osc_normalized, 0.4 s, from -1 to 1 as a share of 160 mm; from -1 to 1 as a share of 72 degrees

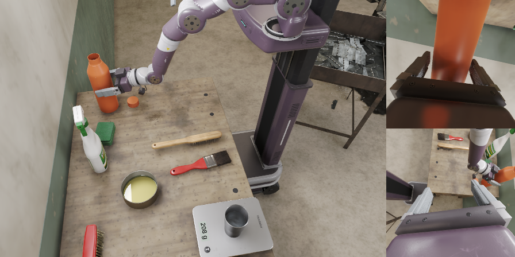R 338 -91 340, 11 67 -73, 93 19 31, 94. L 703 68 126, 95 -18 -24, 18 98 -2, 94. Camera 507 984 882, -12 -63 -76, -98 18 0

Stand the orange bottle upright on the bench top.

[-0.002, 0.000, 0.001, 0.000, 0.000, 0.000, -1.00, -0.443, 0.081, 0.152, 0.000, 0.000, 0.000, -0.99]
